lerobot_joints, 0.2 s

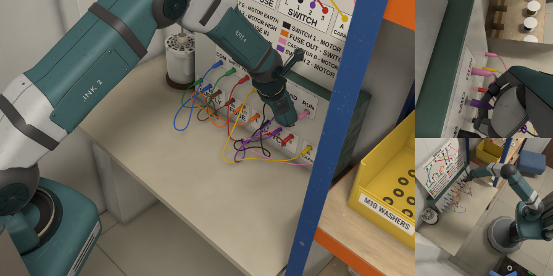R joints 32 53 86 18 117, 643 -341 975, 77 15 -62, -46 -56 -70, 0, tips 15 36 106, 19 56 108, 6 45 63. Torso joints 759. Base. Camera -256 -394 1717, 69 19 -70, 28 -96 1
{"j1.pos": 32.3, "j2.pos": 52.6, "j3.pos": 85.9, "j4.pos": 17.9, "j5.pos": 116.8, "grip.pos": 0, "thumb_x.pos": 15.4, "thumb_y.pos": 36.4, "thumb_z.pos": 106.2, "index_x.pos": 18.6, "index_y.pos": 56.1, "index_z.pos": 107.9, "middle_x.pos": 6.3, "middle_y.pos": 45.4, "middle_z.pos": 62.8, "t1.pos": 759.5, "forward.pos": 0.0, "left.pos": 0.0, "turn_left.pos": 0.0}

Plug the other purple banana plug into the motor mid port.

{"j1.pos": 32.2, "j2.pos": 51.9, "j3.pos": 89.1, "j4.pos": 11.3, "j5.pos": 121.3, "grip.pos": 0, "thumb_x.pos": 20.1, "thumb_y.pos": 54.6, "thumb_z.pos": 95.3, "index_x.pos": 23.0, "index_y.pos": 38.5, "index_z.pos": 96.2, "middle_x.pos": 6.3, "middle_y.pos": 45.3, "middle_z.pos": 62.9, "t1.pos": 759.5, "forward.pos": 0.0, "left.pos": 0.0, "turn_left.pos": 0.0}
